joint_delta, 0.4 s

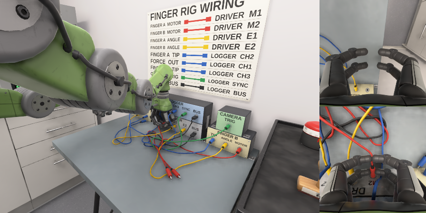R joints -24 57 -3 46 137 124 71, 642 50 25, 1 0 -100, 1 100 0, 0, tips 18 -8 129, 18 6 130, -18 11 131, -18 -12 130. L joints 16 -16 80 52 114 155 7, 479 313 59, 0 0 -100, 0 100 0, 20, tips 18 18 131, 18 -18 130, -18 -19 131, -18 18 130. Torso joints 651. Base. Camera 85 -402 370, 73 61 -32, 65 -76 1

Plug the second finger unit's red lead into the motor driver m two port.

R501504499496501499500522t500489502i500513500m500510500r500494501 L500501499500500499501499t500501500i500500500m500500500r500500500 B499500500
